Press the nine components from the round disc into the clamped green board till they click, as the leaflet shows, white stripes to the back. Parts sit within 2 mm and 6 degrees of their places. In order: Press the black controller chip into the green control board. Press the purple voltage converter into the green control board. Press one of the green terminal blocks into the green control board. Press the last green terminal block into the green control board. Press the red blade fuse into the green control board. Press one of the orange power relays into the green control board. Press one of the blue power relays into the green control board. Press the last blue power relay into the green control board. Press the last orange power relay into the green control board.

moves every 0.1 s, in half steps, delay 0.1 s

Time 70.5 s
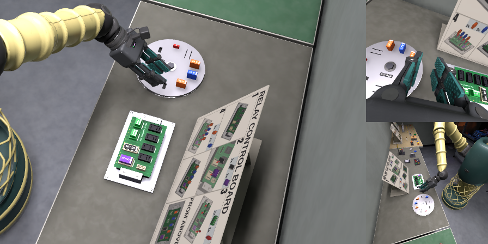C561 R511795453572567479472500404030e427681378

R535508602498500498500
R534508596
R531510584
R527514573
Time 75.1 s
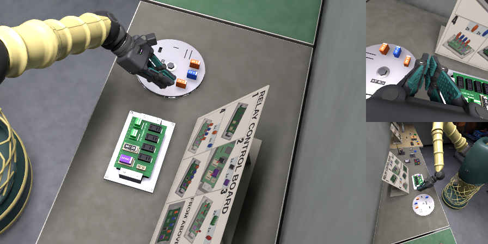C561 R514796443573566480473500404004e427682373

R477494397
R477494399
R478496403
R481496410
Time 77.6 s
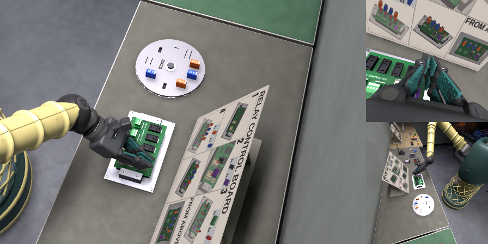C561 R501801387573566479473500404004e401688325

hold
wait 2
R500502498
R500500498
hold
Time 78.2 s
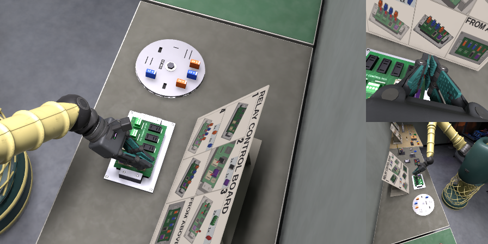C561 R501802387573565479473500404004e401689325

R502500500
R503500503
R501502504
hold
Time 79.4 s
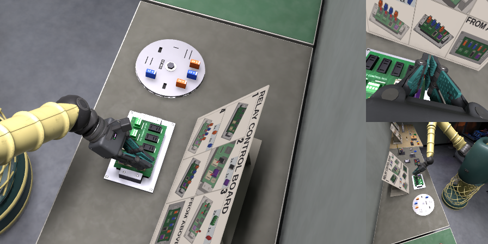C561 R501802387573565480473500404004e401689324

R500506500
hold
hold
hold
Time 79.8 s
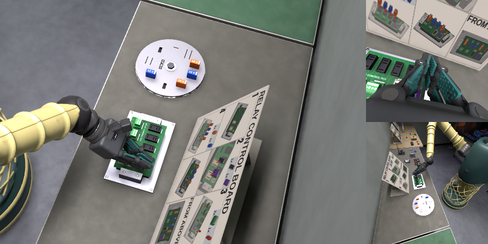C561 R501803387573566480473500404004e402690325

R500506500
R500514500
R500518500
hold
R500508498
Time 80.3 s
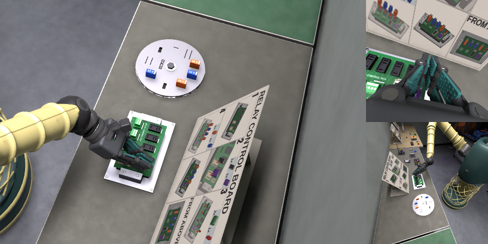C561 R501803387573565479473500404004e402690325

R500498498
R498496500
R498496500
hold
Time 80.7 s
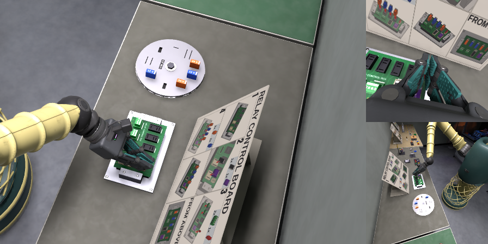C561 R501803387573566480473500404004e402690325

hold
R500498500500500500510
R500500500500500500507
hold
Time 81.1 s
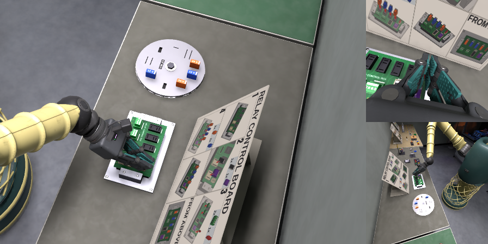C561 R501803387573566480473500404010e402690324

R500498502
R500484502
R501468504
R504464517
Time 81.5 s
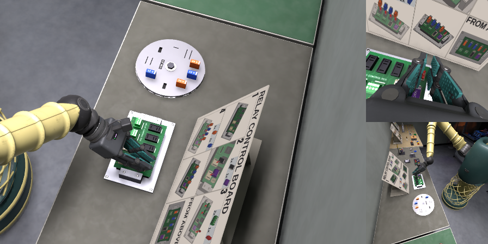C561 R501801387573566480473500404013e401689325

R513468536
R523474556
R527480573
R532488589e553480585
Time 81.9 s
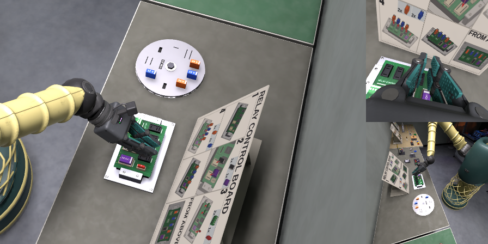C561 R505795396573566480473500404013e403684331

R538496600500502500517
R541502605
R539506605
R537506602
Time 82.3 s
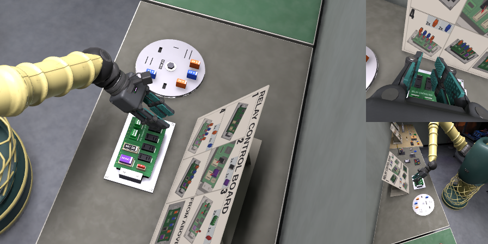C561 R513794417572566478472500404030e415681350

R539508605
R539512605
R538514600
R530516578
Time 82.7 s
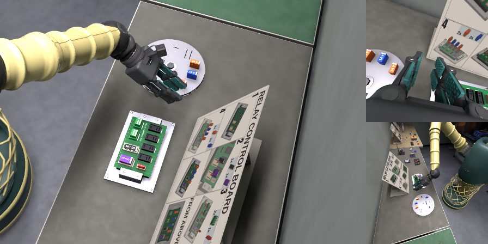C561 R522796440572566478472500404030e427684370

R521516556
R517516545
R513516542e518512541
R511512533
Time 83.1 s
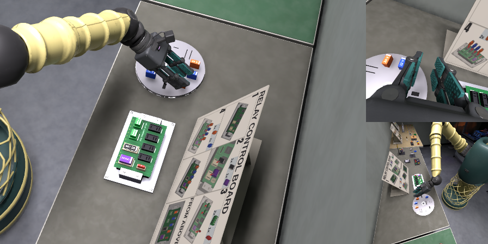C561 R527800453572566478472500404030e434689383

R508506520
R503504507
hold
hold
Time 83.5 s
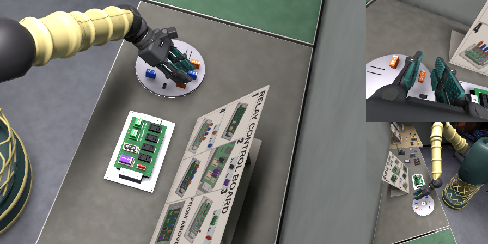C561 R528802456572566479472500404030e436690388

R500498502
hold
hold
R498514500500500500497
R498528500
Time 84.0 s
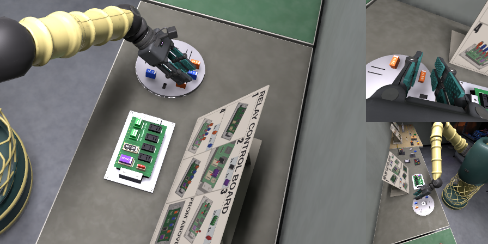C561 R528801457572566479472500404030e436690388

R500530500
R500524502500498500500
R498516502
R498512500
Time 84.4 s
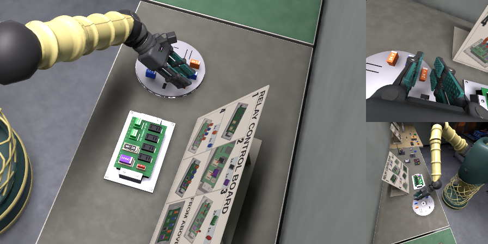C561 R528807457572566479472500404027e439693388

hold
R500504500
R500500502500500500473
hold
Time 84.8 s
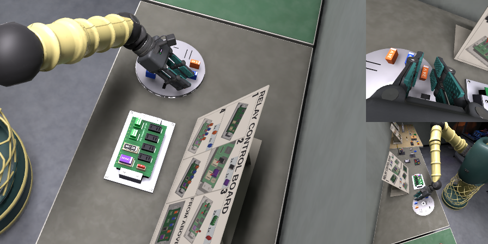C561 R528809457572566479473500404027e439694388

hold
hold
hold
hold
R500486500
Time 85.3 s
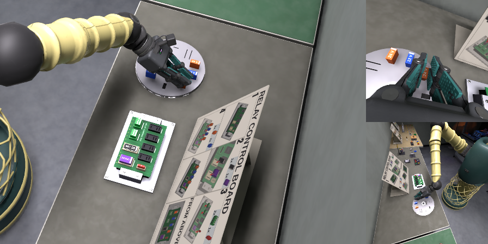C561 R528809457572566479473500404012e439694389

R498472498
R493462484
R485458466
R477460446
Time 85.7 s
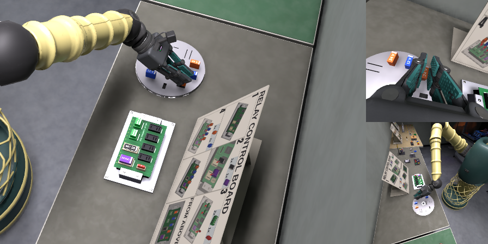C561 R527804455572566479473500404012e437691386

R472466430
R470476422
R467484417
R464490410498502500500e458480431
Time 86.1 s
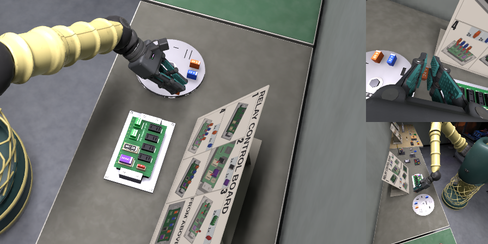C561 R521797441573566480473500404012e429685373

R463494408e454484429
R461496406e452490420
R462496404e448494417
R465500408
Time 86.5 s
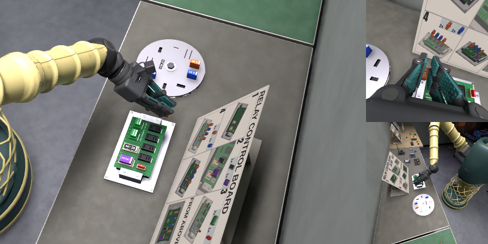C561 R513795421573565479473500404012e419682356

R468506419
R475512435
R480514451
R484514460
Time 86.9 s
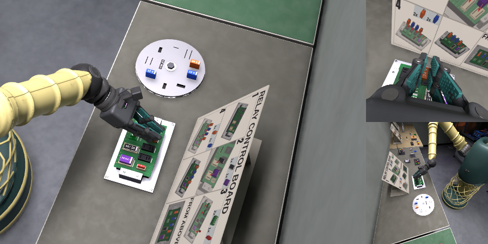C561 R506796403573565479473500404012e409683340

R486512468
R489510475
R492506482
R496504491
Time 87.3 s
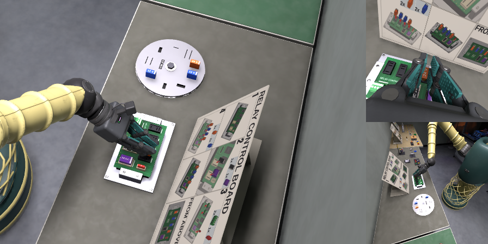C561 R503799396573565479472500404012e406685333

hold
R500500502
hold
hold
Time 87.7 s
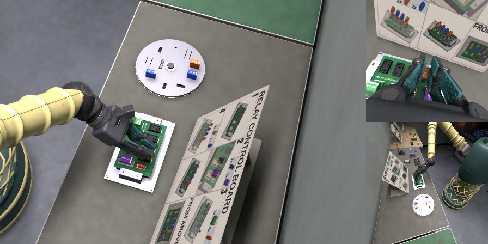C561 R502800395573565479472500404012e405686332

hold
R500500500
R500502500
R500504500
R500506500
R500506500
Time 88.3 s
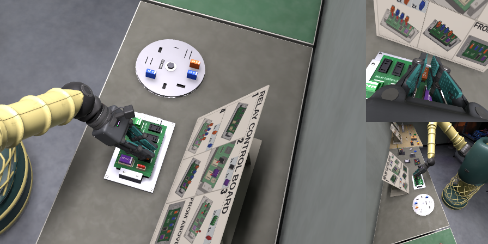C561 R503801394573565479472500404012e406686332

R500506500
hold
R500504500
hold
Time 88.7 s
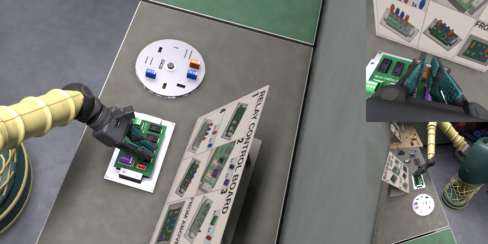C561 R503801394573565479472500404012e406687332

hold
hold
hold
R500508500
R500516500
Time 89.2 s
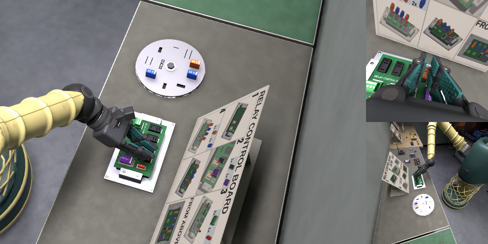C561 R503802394573565479472500404012e406687332

R500516500
R500518500502500502500
R500506500
R500498500
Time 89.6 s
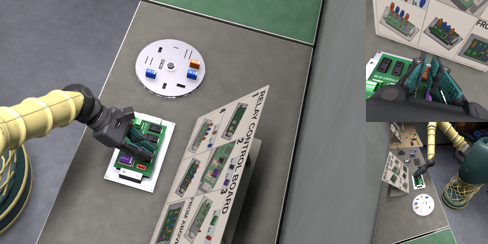C561 R503802395573565479472500404012e407688332

R500496500
hold
hold
R500498500500500500510
R500500500500500500505
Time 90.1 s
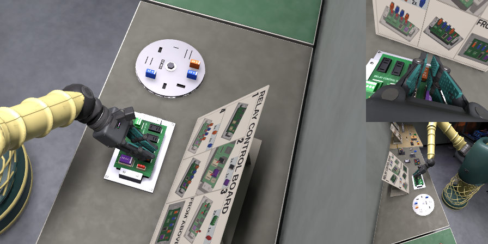C561 R503802395572566479472500404012e407688332

hold
R500498502
R500484502
R500468502e480478506
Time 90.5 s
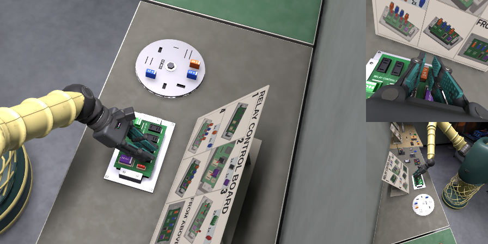C561 R503802394572566479472500404017e407688331

R498456502e474470507
R499452504
R500458518
R503468535
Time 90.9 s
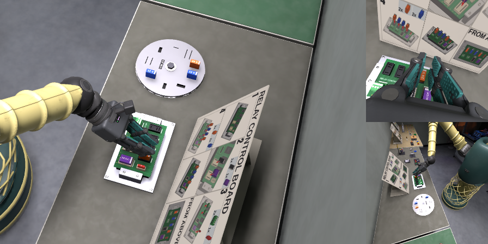C561 R503794395573566479472500404017e402682332

R504480558500500502500
R504492577500500502513
R503502589
R504508595500500502500
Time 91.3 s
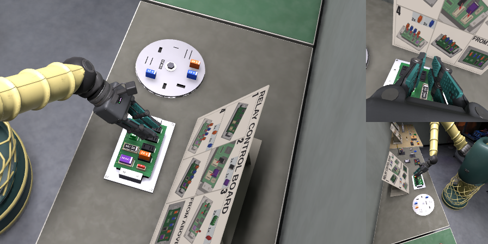C561 R503789406572566479472500404018e405678342

R503508601502500502500
R504508605
R505510608502498502500e544496591
R505512610e541500595
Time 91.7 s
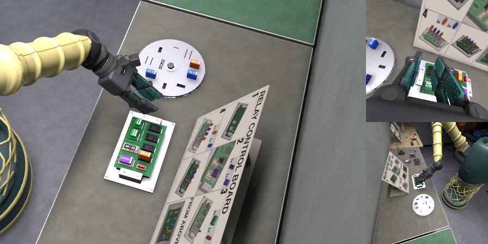C561 R504791428571567479472500404030e416677359

R502516603
R503520591
R503524572502500502500
R502526558
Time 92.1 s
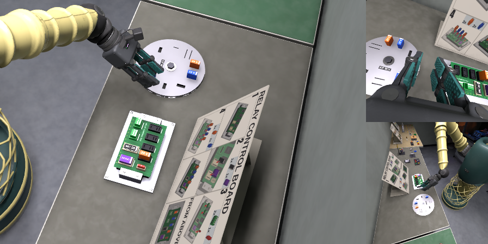C561 R505794450570568480472500404030e425678379

R502526547
R502524539500498500500
R500518529
R500510518
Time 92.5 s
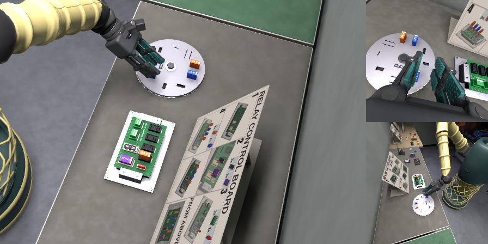C561 R506800461569569480472500404030e430682389

R500504510
hold
hold
hold
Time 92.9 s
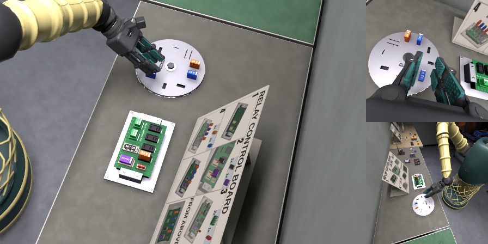C561 R506801464570569480473500404030e431683391

R500514500500500500497
R500528500
R500530500
R500524502
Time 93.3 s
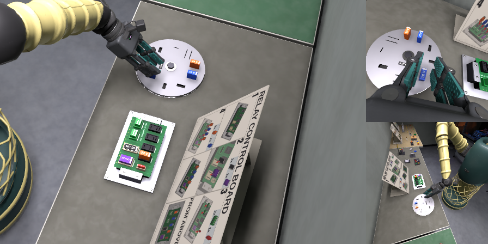C561 R506805464570569480473500404027e433685392

R498516502
R500512500
hold
R500504500
